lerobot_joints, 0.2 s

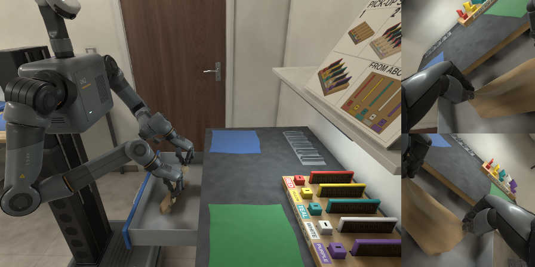R joints -15 27 -34 128 -9 -72 41, 420 -159 809, -1 0 -100, 100 0 -1, 0, tips 17 40 124, 24 53 125, 6 53 125, -13 47 121. L joints 15 30 -61 117 -6 -84 70, 442 28 809, -2 0 -100, -100 0 2, 0, tips 15 -36 125, 24 -49 124, 6 -50 126, -13 -48 121. Torso joints 667. Base. Camera 577 -812 1379, -6 89 -45, 100 4 -5
{"right_j1.pos": -14.6, "right_j2.pos": 27.4, "right_j3.pos": -34.2, "right_j4.pos": 128.3, "right_j5.pos": -9.1, "right_j6.pos": -71.7, "right_j7.pos": 41.2, "right_grip.pos": 0, "right_thumb_x.pos": 16.9, "right_thumb_y.pos": 40.1, "right_thumb_z.pos": 124.1, "right_index_x.pos": 24.0, "right_index_y.pos": 53.2, "right_index_z.pos": 125.3, "right_middle_x.pos": 5.6, "right_middle_y.pos": 52.6, "right_middle_z.pos": 125.0, "right_ring_x.pos": -12.6, "right_ring_y.pos": 47.3, "right_ring_z.pos": 121.2, "left_j1.pos": 15.4, "left_j2.pos": 30.0, "left_j3.pos": -61.1, "left_j4.pos": 117.4, "left_j5.pos": -5.9, "left_j6.pos": -83.6, "left_j7.pos": 70.0, "left_grip.pos": 0, "left_thumb_x.pos": 14.9, "left_thumb_y.pos": -36.5, "left_thumb_z.pos": 124.5, "left_index_x.pos": 23.6, "left_index_y.pos": -49.1, "left_index_z.pos": 124.5, "left_middle_x.pos": 5.6, "left_middle_y.pos": -50.4, "left_middle_z.pos": 125.5, "left_ring_x.pos": -12.6, "left_ring_y.pos": -47.8, "left_ring_z.pos": 121.1, "t1.pos": 667.1, "forward.pos": 0.0, "left.pos": 0.0, "turn_left.pos": 0.0}

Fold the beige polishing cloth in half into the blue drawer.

{"right_j1.pos": -14.8, "right_j2.pos": 27.4, "right_j3.pos": -34.4, "right_j4.pos": 127.6, "right_j5.pos": -9.4, "right_j6.pos": -70.9, "right_j7.pos": 41.4, "right_grip.pos": 0, "right_thumb_x.pos": 22.2, "right_thumb_y.pos": 75.6, "right_thumb_z.pos": 105.4, "right_index_x.pos": 21.9, "right_index_y.pos": 32.4, "right_index_z.pos": 115.1, "right_middle_x.pos": 5.6, "right_middle_y.pos": 41.1, "right_middle_z.pos": 119.1, "right_ring_x.pos": -13.1, "right_ring_y.pos": 48.0, "right_ring_z.pos": 121.2, "left_j1.pos": 15.2, "left_j2.pos": 30.0, "left_j3.pos": -61.4, "left_j4.pos": 116.8, "left_j5.pos": -6.2, "left_j6.pos": -83.0, "left_j7.pos": 70.2, "left_grip.pos": 0, "left_thumb_x.pos": 22.0, "left_thumb_y.pos": -74.4, "left_thumb_z.pos": 105.9, "left_index_x.pos": 21.8, "left_index_y.pos": -28.4, "left_index_z.pos": 114.2, "left_middle_x.pos": 5.6, "left_middle_y.pos": -38.1, "left_middle_z.pos": 118.9, "left_ring_x.pos": -13.1, "left_ring_y.pos": -48.2, "left_ring_z.pos": 121.1, "t1.pos": 692.7, "forward.pos": 0.0, "left.pos": 0.0, "turn_left.pos": 0.0}
